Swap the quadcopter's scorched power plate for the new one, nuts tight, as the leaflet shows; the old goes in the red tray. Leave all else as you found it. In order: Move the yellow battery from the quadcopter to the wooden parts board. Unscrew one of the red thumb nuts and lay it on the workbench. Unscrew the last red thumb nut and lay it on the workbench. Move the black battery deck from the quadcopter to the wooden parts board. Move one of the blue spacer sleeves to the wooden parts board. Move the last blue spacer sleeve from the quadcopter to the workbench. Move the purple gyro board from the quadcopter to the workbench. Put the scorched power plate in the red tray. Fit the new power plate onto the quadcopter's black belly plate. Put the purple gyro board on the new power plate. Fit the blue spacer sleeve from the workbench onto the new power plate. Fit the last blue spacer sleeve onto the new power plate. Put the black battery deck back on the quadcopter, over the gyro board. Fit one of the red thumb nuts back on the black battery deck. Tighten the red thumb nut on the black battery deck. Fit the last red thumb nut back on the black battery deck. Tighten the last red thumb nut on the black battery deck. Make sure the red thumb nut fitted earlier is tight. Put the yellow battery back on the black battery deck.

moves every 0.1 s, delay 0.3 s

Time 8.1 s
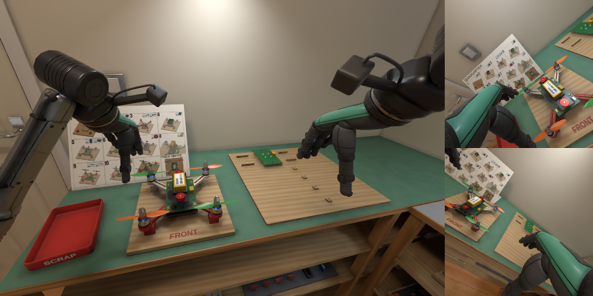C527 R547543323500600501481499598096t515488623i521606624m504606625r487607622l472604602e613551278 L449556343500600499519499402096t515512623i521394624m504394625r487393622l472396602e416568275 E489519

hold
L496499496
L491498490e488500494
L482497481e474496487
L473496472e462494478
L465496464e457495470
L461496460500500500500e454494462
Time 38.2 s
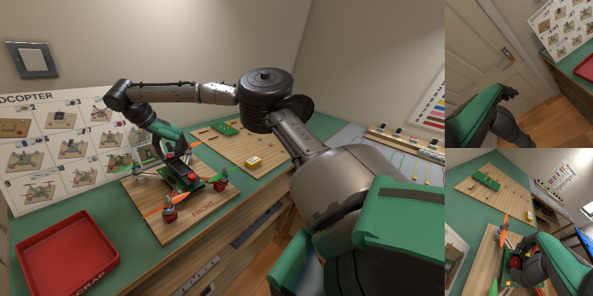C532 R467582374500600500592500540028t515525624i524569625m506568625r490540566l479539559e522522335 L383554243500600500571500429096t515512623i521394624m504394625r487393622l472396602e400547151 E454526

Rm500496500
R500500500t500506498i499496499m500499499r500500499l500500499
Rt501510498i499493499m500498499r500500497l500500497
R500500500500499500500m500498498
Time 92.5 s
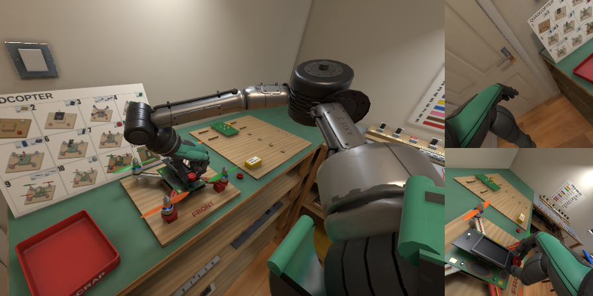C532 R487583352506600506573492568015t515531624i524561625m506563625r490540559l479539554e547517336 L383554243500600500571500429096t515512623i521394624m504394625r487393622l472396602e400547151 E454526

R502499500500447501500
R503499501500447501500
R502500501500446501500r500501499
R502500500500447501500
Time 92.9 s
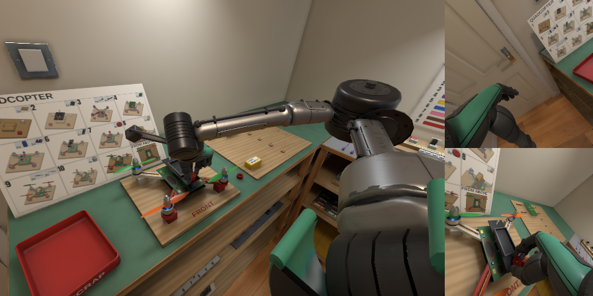C532 R487583352500600508506492599015t515531624i524561625m505563625r490541557l479541552e569525332 L383554243500600500571500429096t515512623i521394624m504394625r487393622l472396602e400547151 E454526

R502500501500449501500
R501500501500452502500
R501500501499453502500
R501500502499454502500
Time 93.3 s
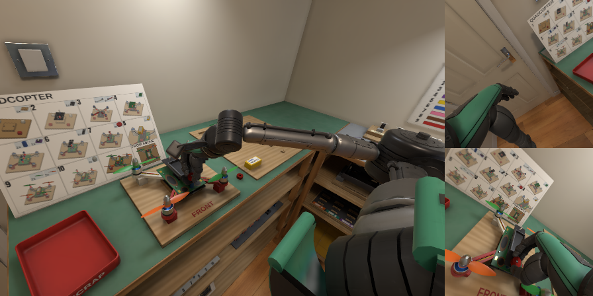C532 R487583351496600506434493575015t515532624i524561625m505563625r490542556l478541551e591540319 L383554243500600500571500429096t515512623i521394624m504394625r487393622l472396602e400547151 E454526

R500500502499452501500
R500500502498449501500
R499500501498447500500t499519493m501490496r500501499
R498500501498446500500
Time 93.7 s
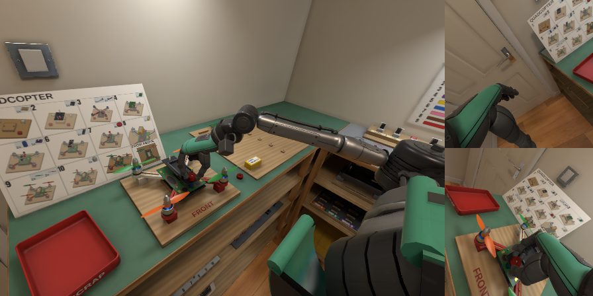C532 R487583352492600502402492516015t516532624i524561625m505563625r490542556l478541551e593542317 L383554243500600500571500429096t515512623i521394624m504394625r487393622l472396602e400547151 E454526

R498499501498449501500
R498499500498455501500
R498500500499464500500
R498500500499474500500
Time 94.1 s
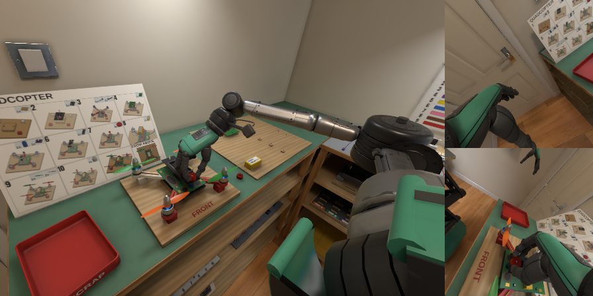C532 R488583352493600496418492444015t515532624i524561625m506563625r490543556l478541551e580534328 L383554243500600500571500429096t515512623i521394624m504394625r487393622l472396602e400547151 E454526

R498499499499484500500e480494507
hold
hold
hold
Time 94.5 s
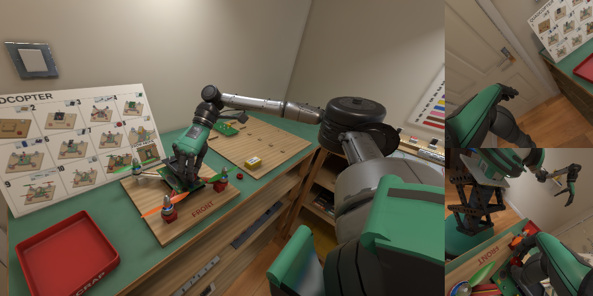C532 R487583352496600492458491410015t515531624i524561625m507563625r490543556l478541551e565530335 L383554243500600500571500429096t515512623i521394624m504394625r487393622l472396602e400547151 E454526

R499496500499508499500t500511497i499495498m500494498
R500493500500518499500t500501500i500499500m500499500
R501494500500533500500t500499500i500501500m500501500
R502497499500547500500t501499500i500502500m500501499
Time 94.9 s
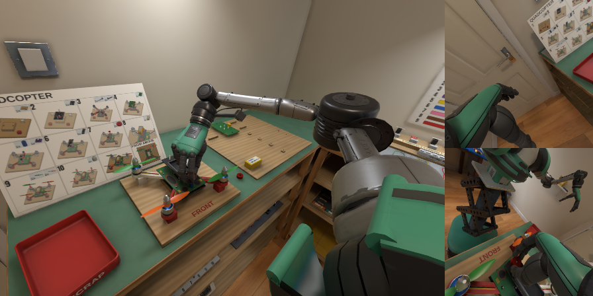C532 R487582352496600492464491407016t515531624i524561625m507563625r490543556l478541551e563529335 L383554243500600500571500429096t515512623i521394624m504394625r487393622l472396602e400547151 E454526

R502498499500554500500t501498500i500502500m500502500
R501499498500555500500t501497500i500503500m500503500
R500499498500553500500t500495500i500506500m500505500r500499502l500499502
R500500498500550500500r500498506l500498505
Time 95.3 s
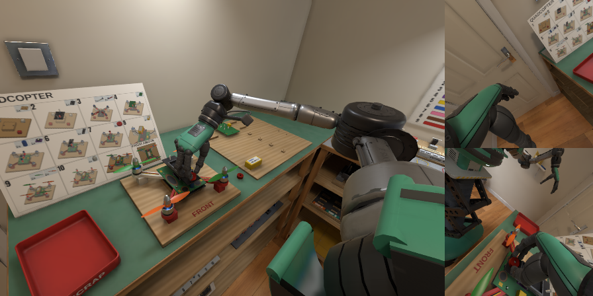C532 R488581352494600494427492432018t514530624i524562625m507564625r490543556l478541551e576532330 L384554243500600500571500429096t515512623i521394624m504394625r487393622l472396602e400547151 E454526

R500500499500548500500r500499504l500499504e519514480
R500500499500547500500i499502500r500497504
R500500499501547499500m499500500r500499505l501500502
R500500499501548499500
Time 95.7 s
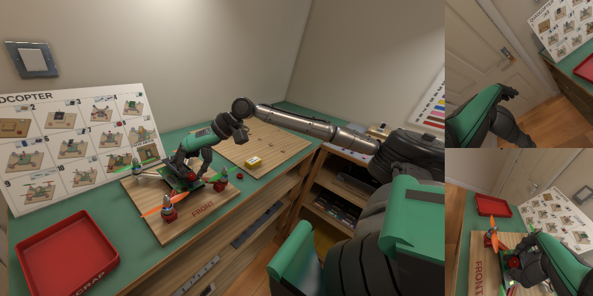C532 R488581352492600500400492502028t515525624i524567625m507569625r490542558l478540553e591540319 L383554243500600500571500429096t515512623i521394624m504394625r487393622l472396602e400547151 E454526

R498500500501549499500
R498500500500551499500r500500502l500500502
R498500500500554499500r500500501e454474536
R499500500501556498500l500500502
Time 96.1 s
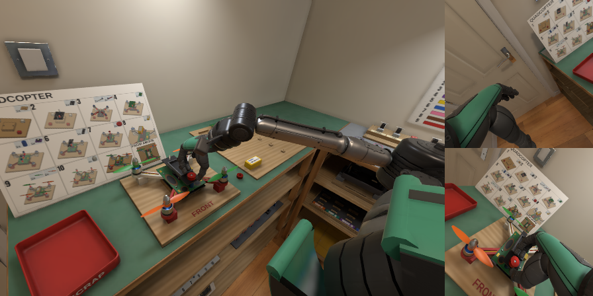C532 R488581351493600505424492565030t515524624i523569625m506570625r490540564l479540556e593541317 L383554243500600500571500429096t515512623i521394624m504394625r487393622l472396602e400547151 E454526

R499500501501556498500e434469531 Le500499499
R499501500500556498500
R499499501500556497500e435477515
R498500500499556497500e440472507
